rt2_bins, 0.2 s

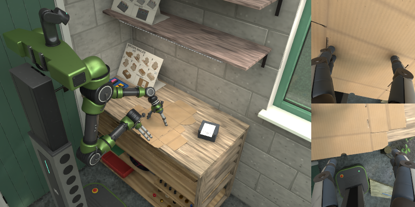R 403 -186 943, 36 -19 -91, -16 -98 14, 126, tips 0 -75 146, 12 74 147, -12 74 147. L 612 -126 877, 0 0 -100, 16 -99 0, 126, tips 0 77 145, 12 -73 147, -12 -73 147. Camera -544 -1166 2274, 58 53 -62, 67 -74 0

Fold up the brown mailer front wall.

0 122 133 121 126 126 128 0 128 128 128 128 128 128 128 128 128 126 140 128 128 128 129 0 128 128 128 128 128 128 128 128 128
